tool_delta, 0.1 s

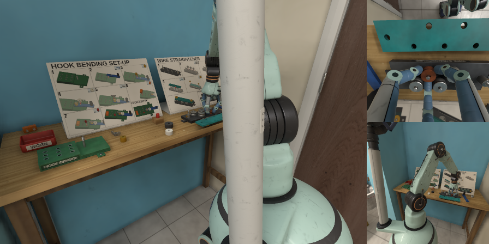R 141 334 901, 0 100 2, -99 1 -13, 28, tips 0 -21 147, 20 12 147, -20 11 147. Base. Camera 364, 1 41 91, 100 -2 0

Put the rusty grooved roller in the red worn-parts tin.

R500500500500500500483t500514493i483490491m517490491 B500500500
